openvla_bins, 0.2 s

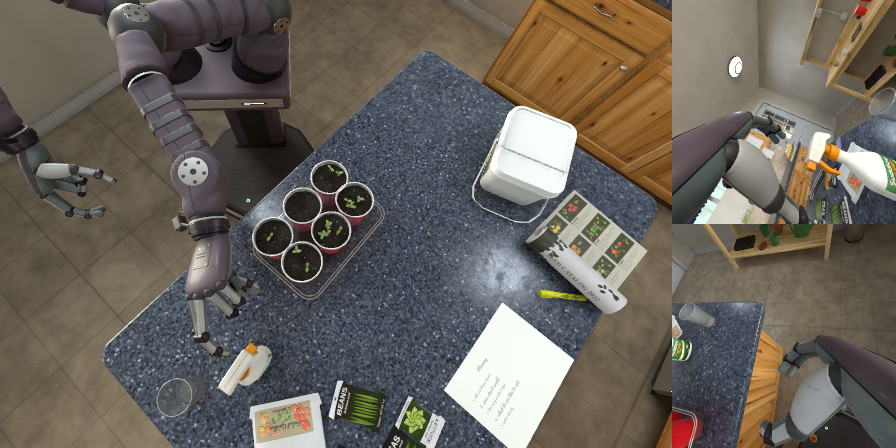R -514 -62 680, 76 30 58, -58 73 37, 70, tips 15 0 140, 24 85 140, 6 84 140, -9 32 70, -23 32 63. L -170 162 543, 42 78 47, 21 -58 78, 114, tips 15 23 138, 23 -108 141, 7 -108 141, -9 -32 70, -22 -31 63. Camera 834, 4 -33 -94

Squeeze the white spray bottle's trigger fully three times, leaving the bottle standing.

128 128 128 128 128 128 156 128 128 128 128 128 128 128 128 128 128 128 128 128 128 128 110 144 130 131 151 135 255 128 128 128 128 128 128 128 128 128 128 128 128 128 128 128
